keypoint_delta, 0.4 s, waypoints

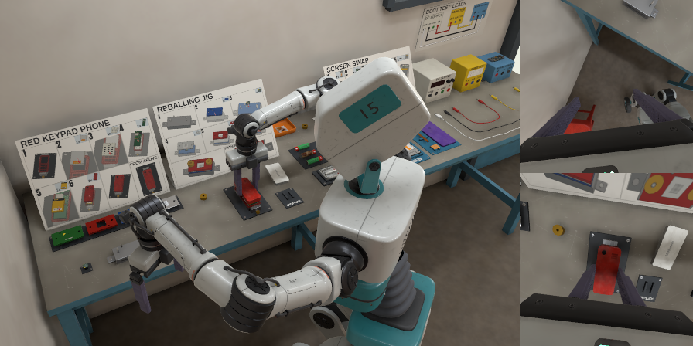R -37 1110 1225, 0 100 0, 89 0 46, 49. L -234 993 735, 0 100 0, 46 0 89, 128. Base. Camera 1166, 0 65 76, 100 -1 0

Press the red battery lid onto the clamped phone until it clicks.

R499511500504499503496499498 B500500500
